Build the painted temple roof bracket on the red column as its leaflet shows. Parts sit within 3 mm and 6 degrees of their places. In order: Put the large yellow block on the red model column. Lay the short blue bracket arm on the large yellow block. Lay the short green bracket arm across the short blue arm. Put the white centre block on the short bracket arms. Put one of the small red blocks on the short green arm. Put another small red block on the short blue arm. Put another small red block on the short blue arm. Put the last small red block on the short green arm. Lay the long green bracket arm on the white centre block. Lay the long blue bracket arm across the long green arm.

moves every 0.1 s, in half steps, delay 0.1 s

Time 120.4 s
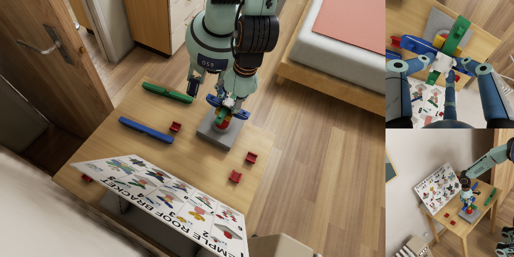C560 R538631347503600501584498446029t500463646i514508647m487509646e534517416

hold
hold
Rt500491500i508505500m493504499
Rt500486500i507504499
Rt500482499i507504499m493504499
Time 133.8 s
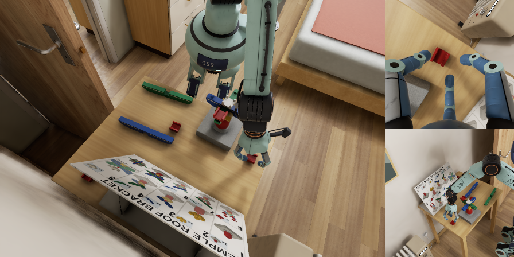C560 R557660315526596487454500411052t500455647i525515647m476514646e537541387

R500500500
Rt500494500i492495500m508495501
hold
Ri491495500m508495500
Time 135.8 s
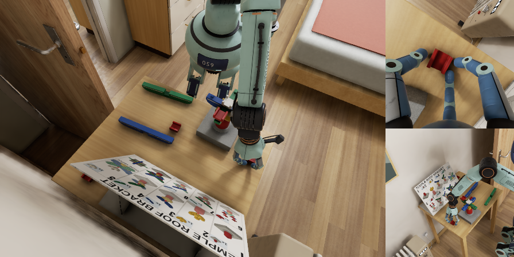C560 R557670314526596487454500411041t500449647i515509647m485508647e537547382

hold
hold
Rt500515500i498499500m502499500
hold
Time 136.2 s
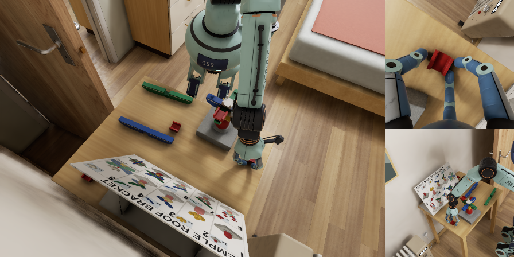C560 R557671315526596487454500411040t500450647i515509647m485508647e537548382

Ri499499500
Rt500505499
Rt500507498i499498499m502498499
Rt500509498
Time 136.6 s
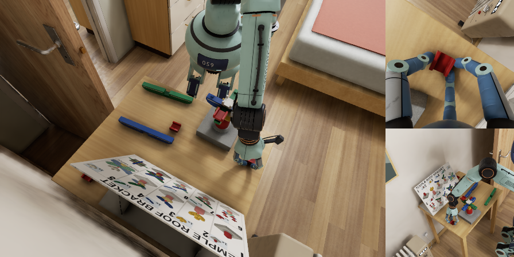C560 R557671315526596487454500411031t500462647i514509647m486509647e537547382

Rt500511497i499496498m502496498
Rt500511497i498495497m503494497
Rt500512497i498493497m502493497
Ri497491497m502491497
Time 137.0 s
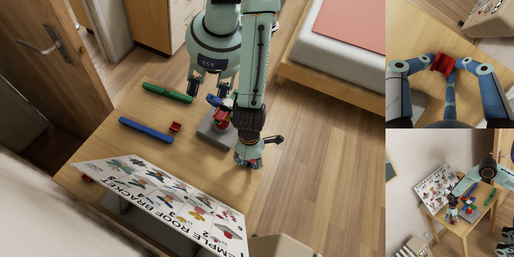C560 R557671315526596487454500411030t500464646i514509646m487509647e537547382

hold
hold
R500494500
R500486500
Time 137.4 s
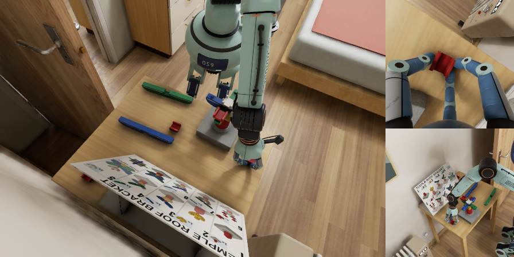C560 R557671315526596487454500411030t500463647i513508646m486508646e537547382

R500474502
R500464502
R500458500
R500458500
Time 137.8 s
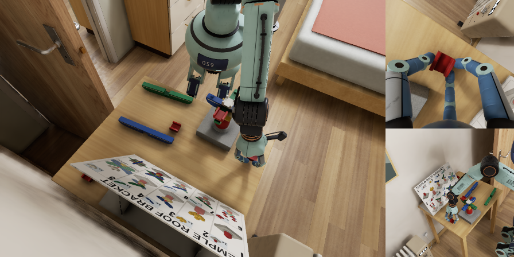C560 R557665315526596486454500411030t500463647i513508646m486508646e537544384

R500474498
R500492500
hold
hold
R499480492
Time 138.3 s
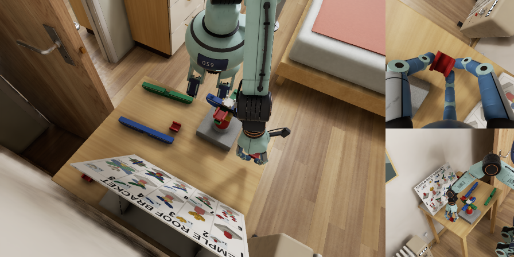C560 R557660315526596487454500411030t500463647i513508646m486508646e537541387

R496456484
R492434483500502500500
R484418486
R468402500500502500500
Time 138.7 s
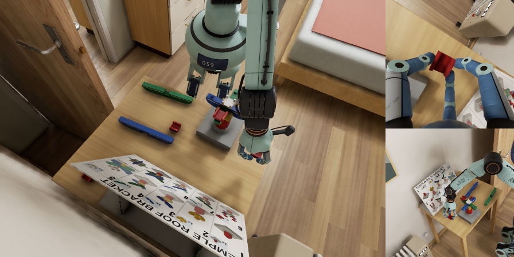C560 R556651312526596486454500411030t500463647i513508646m486508646e536538389

R454394517502504500500
R442402541502504500500
R434416560502504502500
R426432577502504502500
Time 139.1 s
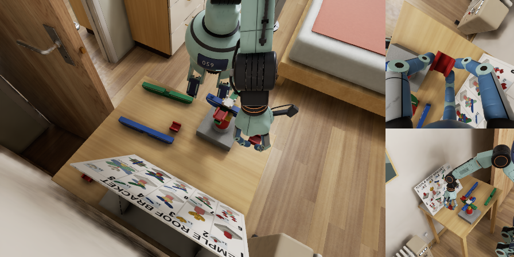C560 R547629316526596486451500413030t500463647i513508646m486508646e532527401

R425448587502504500500
R426466597502504500500
R429484603
R441508597502502502500
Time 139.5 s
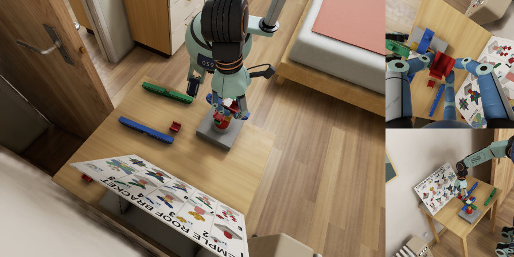C560 R531617334525596485449500414030t500463647i513508646m486508646e529516419

R453528586
R472542557502502502500
R488544534
R498528514
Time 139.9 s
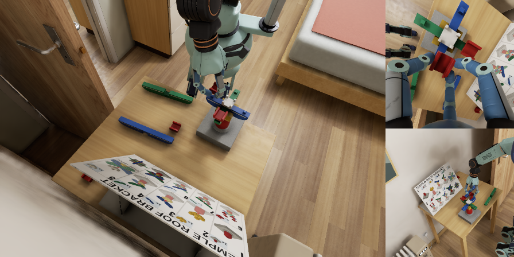C560 R521622352524596485447500415030t500463647i513508646m486508646e528512429

R500510504
R500502502
hold
hold
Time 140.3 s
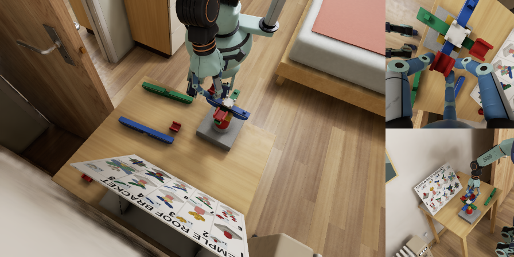C560 R520626354524596485447500415030t500463647i513508646m486508646e528512428

R498504498502498498500
R496510498
R496512498
R498510500
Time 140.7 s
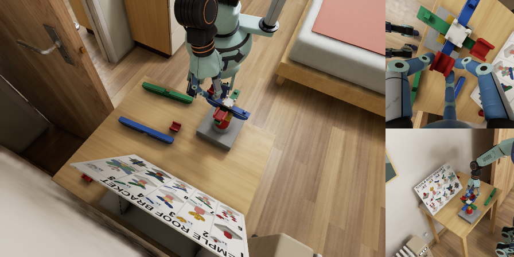C560 R520627354525596486448501415030t500463647i513508646m486508646e527513427

R500510502
R500510502
R500510500
R500510500
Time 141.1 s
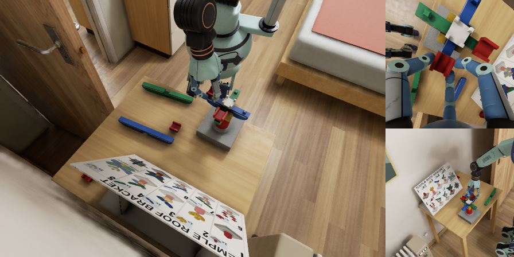C560 R520629354525596486448501415030t500463647i513508646m486508646e526513426

R500508500
hold
R500500500
hold
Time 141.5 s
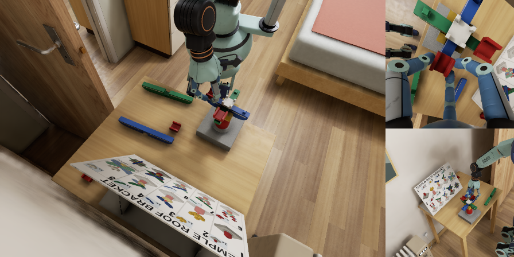C560 R520631354525596486448501415030t500463647i513508646m486508646e526514425

Rt500489500i508505500m492505500
Rt500481499i507504499m493504499
Rt500481499i507504499m493504499
Rt500492499i509505500m492505500
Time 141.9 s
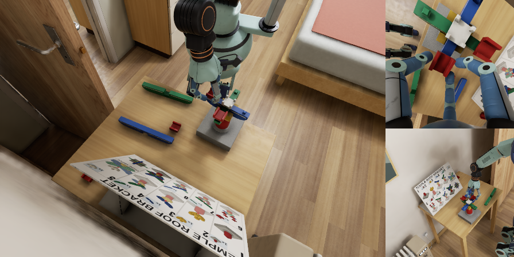C560 R520630354525596486448501415042t500454647i517511645m482511646e526514425

Rt500505500i506503501m495503501
Rt500509500
Rt500508501i501500501m499500501
hold
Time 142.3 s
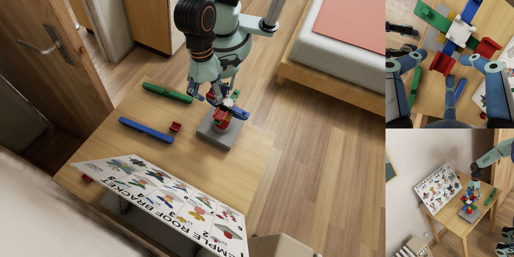C560 R520630354525596486448501415055t500451646i525515646m476514646e526514425

hold
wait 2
R500498500
R500492498
R496474498
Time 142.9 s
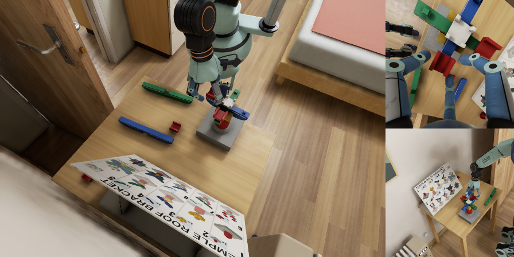C560 R520630354525596486448501415052t500455647i525514646m475514647e526514425

R486460500498504500500
R455466497500510500500
R422480491500518500500
R396494484500528500500
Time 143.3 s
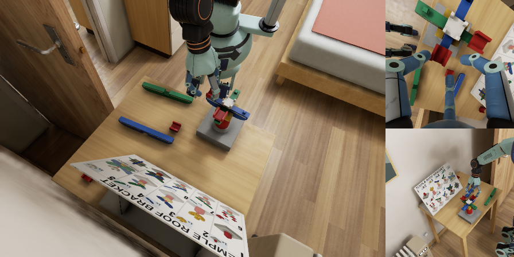C560 R515624354524596485445501417052t500455647i525514646m475514647e526512428

R381506481500534500500
R373516478500542500500
R377522476500544502500
R378526471498548502500
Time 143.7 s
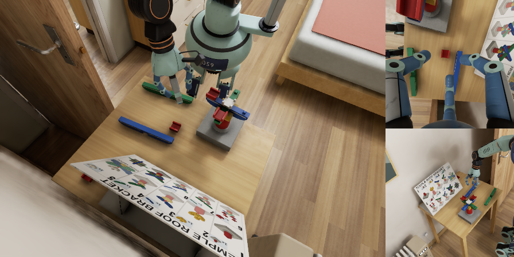C560 R490624350521596479425502433052t500455647i525514646m475514647e518516422

R382530469498550502500
R384534467500552502500
R383536461500554502500
R384540455498554504500
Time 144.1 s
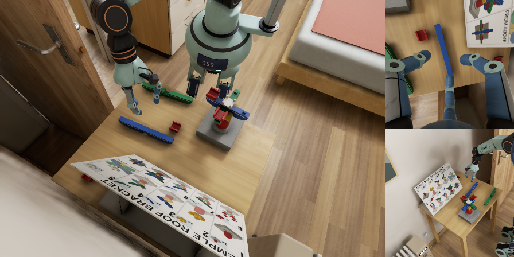C560 R463630343512596473406502465052t500455647i525514646m475514647e506524414

R390544452498552504500
R395548443498552502500
R400552437498550502500
R411556427498546504500
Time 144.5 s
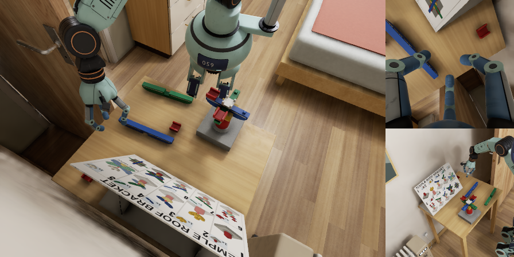C560 R438640333500596471400502504052t500455647i525514646m475514647e492539404

R425558420498540504500
R442560414498534502500
R460556416498528502500
R482548428498522504500
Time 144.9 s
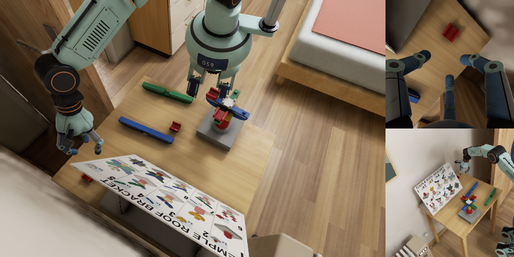C560 R420652316491596473406501535052t500455647i525514646m475514647e482563393

R495536442498514504500
R500518466498506502500
hold
hold
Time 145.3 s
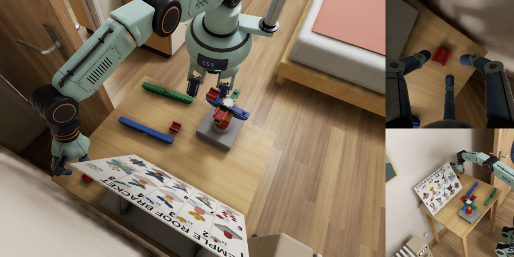C560 R418660304487596474411500545052t500455647i525514646m475514647e480584387

R502500500498500500500
hold
hold
Rt500494500i492495500m508495500
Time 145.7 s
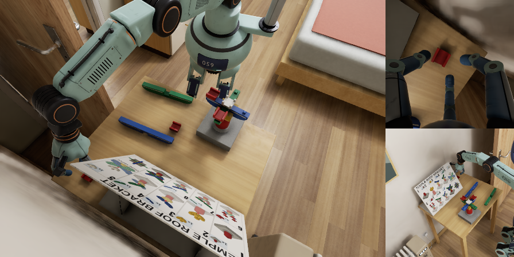C560 R418659304487596473411500545052t500455647i525514646m475514647e480583387

Ri492495501
Rt500496500i491495500m508495500
hold
hold
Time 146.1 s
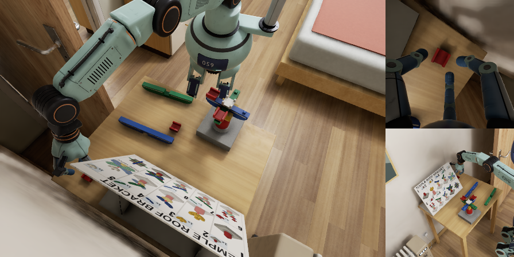C560 R418659304487595473411500545045t500450647i518510647m482510647e480583387

hold
Rm501500500
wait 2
R496516502
R492532505502500500500
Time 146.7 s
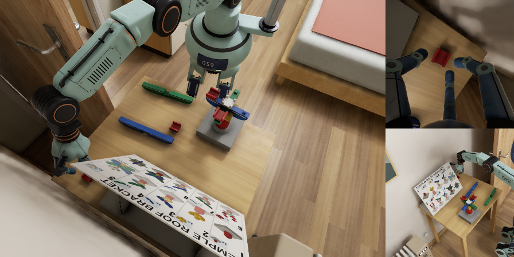C560 R418660304487595473411500545040t500450647i515509647m485509647e480583387

R494536503
R498534500
R500530500
R502524500
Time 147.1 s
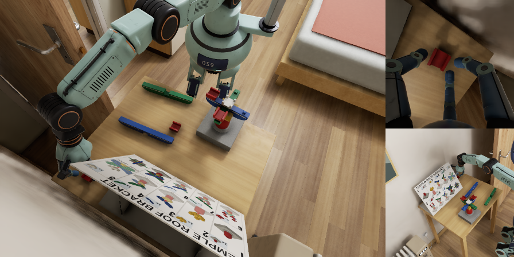C560 R417668305487596474411500545040t500450647i515509646m485509647e479588386

R502518500
R502512500
R502506498
hold
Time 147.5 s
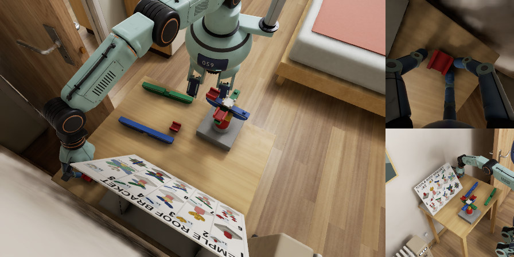C560 R417671305487596474411500545040t500450647i515509646m485509647e479591386

R500500500
hold
Rt500511500i499499500m502499500
Rt500515500
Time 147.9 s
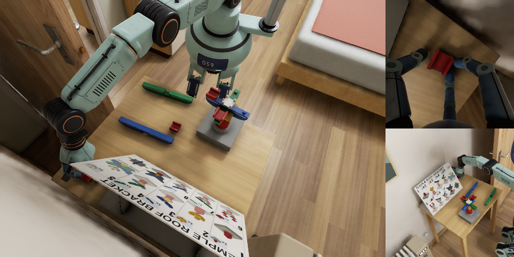C560 R417671305487596474411500545040t500450647i515509646m485509647e479591386

Rm501499500
hold
Rt500507499i499499500
Rt500509498i498498500m501497499
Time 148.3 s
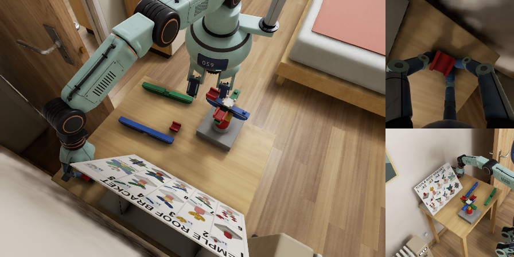C560 R417671305487596474411500545032t500462647i514509647m486509647e479591386

Rt500511497i497496500m501496499
Rt500511496i497495499m501495498
Rt500512496i497493498m501493498
Ri498491496m502492497
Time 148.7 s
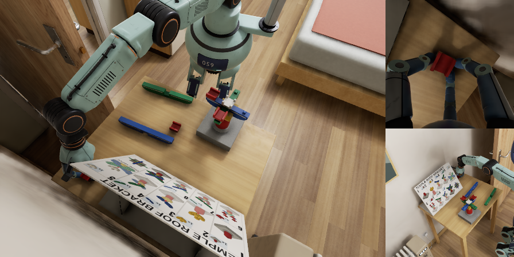C560 R417671305487596474411500545030t500464646i513510648m486509647e479591386

hold
hold
hold
R500494500
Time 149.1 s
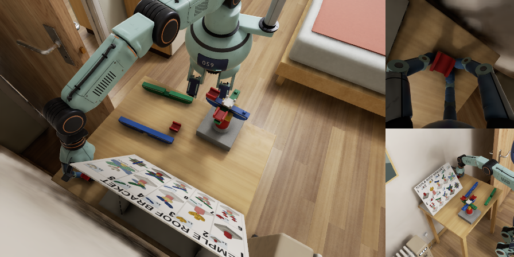C560 R417671305487596474411500545030t500464646i513509647m486509646e479591386

R500484500
R500472500
R500464500
R500458500
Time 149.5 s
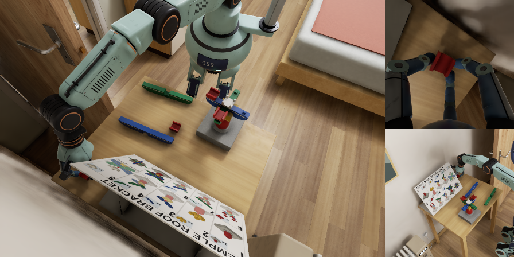C560 R417667305487596474411500545030t500464646i513509646m486509646e479588386

R500460502
R500474500
hold
R500500500
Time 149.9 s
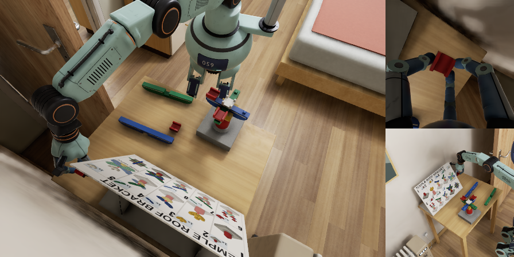C560 R417660305487596474411500545030t500464646i513509646m486509646e480584387

hold
R500498502
R500488514500498500500
R503474530500494500500
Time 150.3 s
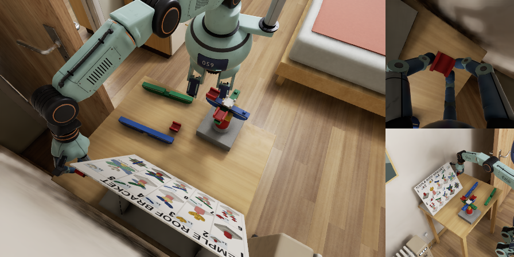C560 R417660305487596474411500545030t500464646i513509646m486509646e480584387

R514460551500490500500
R525452566500484500500
R546442571500478500500
R568438571502474500500
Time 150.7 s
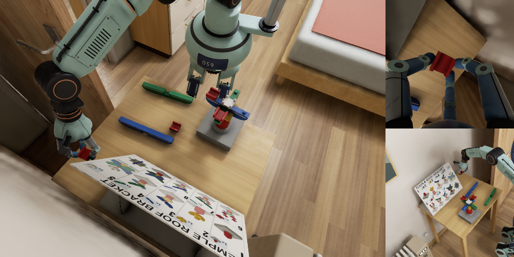C560 R421650317489595472407500536030t500464646i513509646m486509646e483563392

R585442561502470500500
R597444554502464500500
R606448544502462498500
R611452536502460498500
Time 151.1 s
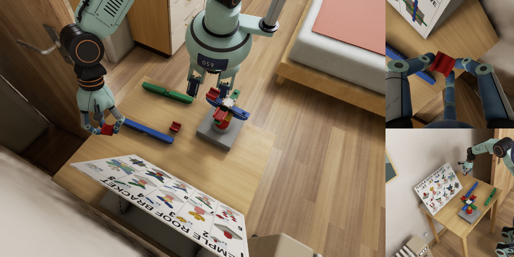C560 R441638330495595470401498513030t500464646i513509646m486509646e494538403

R612456528502458498500
R615460521502458498500
R619462517502456498500
R618466515502456500500
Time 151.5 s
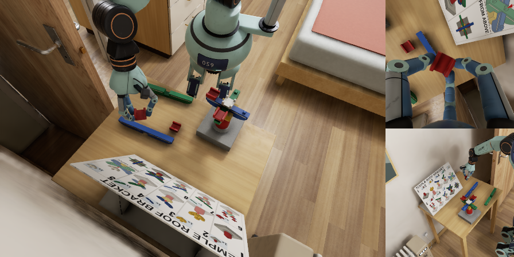C560 R466628336503595470402498482030t500464646i513509646m486509646e508524412

R620468511502456500500
R622470508502456498500
R621474504502456498500
R623478502502458498500
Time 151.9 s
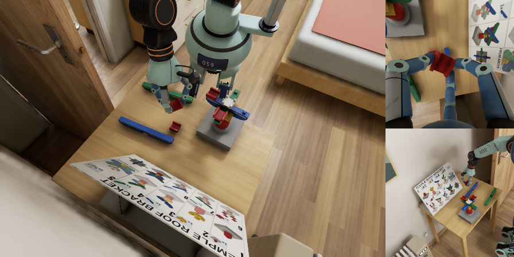C560 R492622339512596474413497451030t500464646i513509646m487509646e519517420

R623482500502462498500
R625486498500464498500
R626490496500464498500
R622498496500468498500
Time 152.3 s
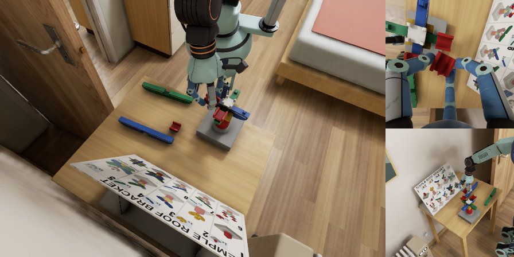C560 R520618339519596478430497429030t500464646i513509646m487509646e527514425

R612510493500474498500
R596524493500480498500
R562536493500486498500
R530542497502492498500
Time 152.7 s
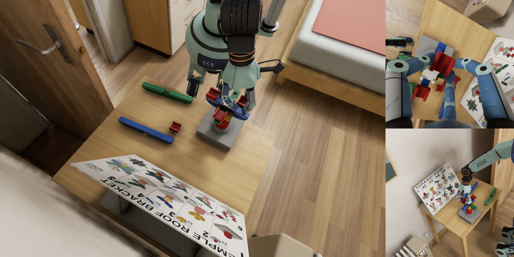C560 R542622339522596482444497417030t500464646i513509646m487509646e532514424

R512528497
hold
hold
hold
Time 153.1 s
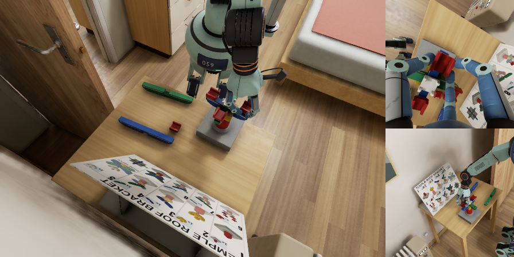C560 R545626338523596483446498416030t500464646i513509646m487509646e532516419

R500500500
hold
R500502500498500500500
R498504502
R498506504
R500508502
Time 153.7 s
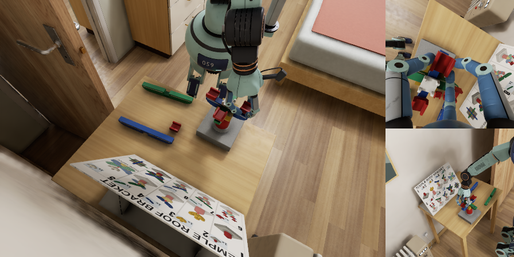C560 R544627339523596482446497416030t500464646i513509646m487509646e532515420

R500508500
R500508500
R500510500
R500512500
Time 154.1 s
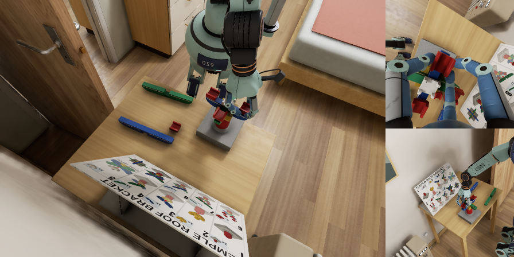C560 R544629339523596482446498416030t500464646i513509646m487509646e532516419

R500510500
hold
hold
hold
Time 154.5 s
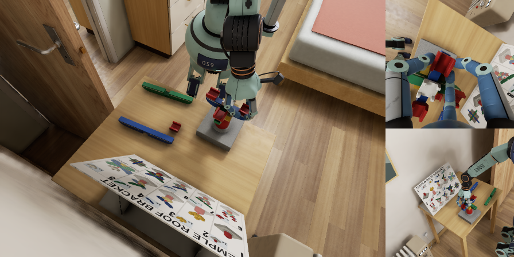C560 R544630339523596482446497416029t500464646i513509646m487509646e532516418

Rt500490500i508505500m492505500
Rt500486500i507504499m493504499
Rt500483499i507504499m493504499
Rt500496500i505503500m492505499
Rt500505500i501501501m492505501
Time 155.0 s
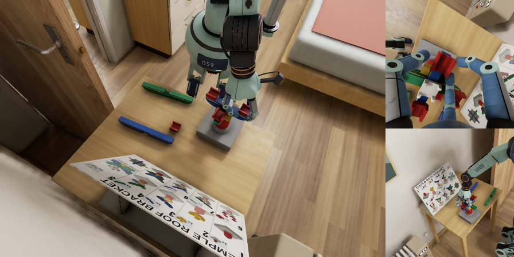C560 R544630339523596482446497416047t500451646i519512646m481512645e532516418

Rt500509500m493505502
Rt500506500i498499501m499502503
Rt500503500m507498502
Rm508497502
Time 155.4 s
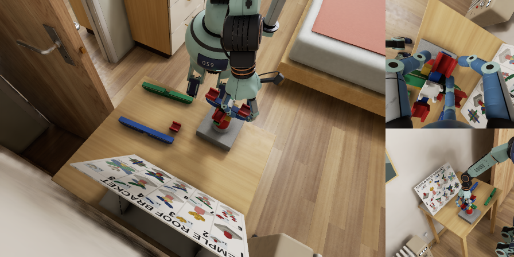C560 R544630339523596482446497416050t500456646i520513647m474516647e532516418

Rm509496500
Rm505497499
Rm500499498
hold
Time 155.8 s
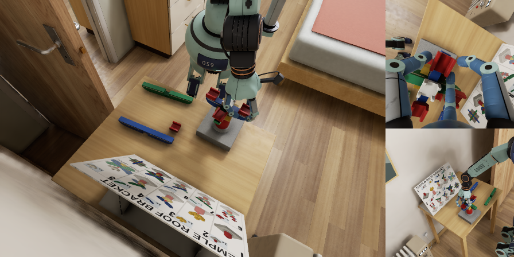C560 R544630339523596482446497416042t500458646i519512647m483512648e532516418

Ri501500500m497501499
R500498498m496501500
R498492498m495502500
R496476498m495503501
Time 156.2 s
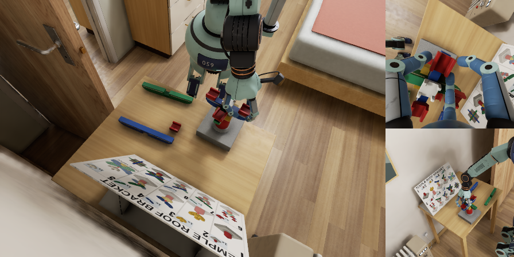C560 R544630339523596482446497416043t500458646i520512647m481512646e532516418

R492462501500500502500
R468460504503498506500m499501501
R438466507505496508500m502499500
R410482508509496511500i501500500
